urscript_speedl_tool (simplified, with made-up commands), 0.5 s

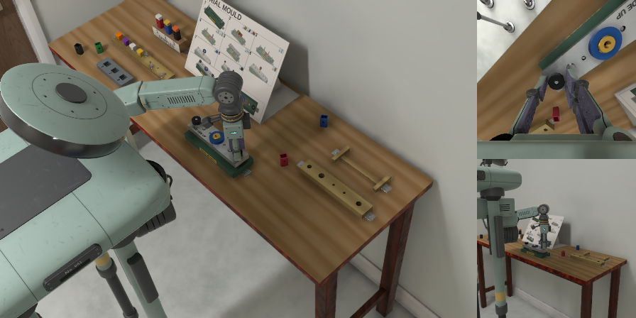R -129 1357 1181, 0 100 0, -3 0 100, 33. Base. Camera 1437, -7 76 64, 100 9 0

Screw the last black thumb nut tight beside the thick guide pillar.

speedl(in_tool([-0.001, 0.000, -0.001, 0.00, 0.00, -1.91]), a=5)
rq_move(175)
set_base([0.000, 0.000, 0.000])
